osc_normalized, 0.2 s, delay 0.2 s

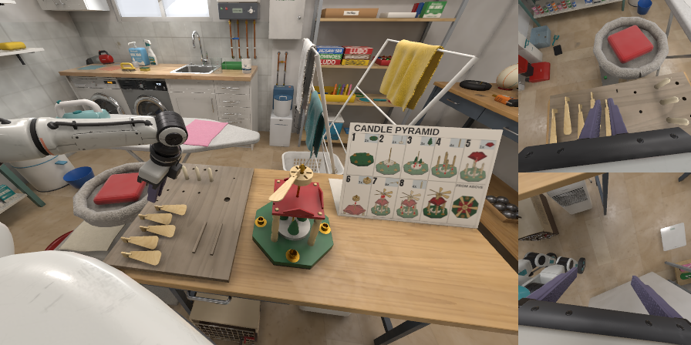R 222 -458 133, 0 0 -100, 1 -100 0, 128. L 325 528 93, -19 44 -88, 92 38 -1, 17. Base. Head 31 39. Camera 143 45 511, 66 40 -63, 52 -85 0

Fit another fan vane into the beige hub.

[0.000, 0.000, 0.000, 0.000, 0.000, 0.000, -1.00, -0.001, 0.005, -0.006, 0.000, 0.000, 0.000, 0.73, 0.000, 0.000, 0.000, 0.000, 0.000]
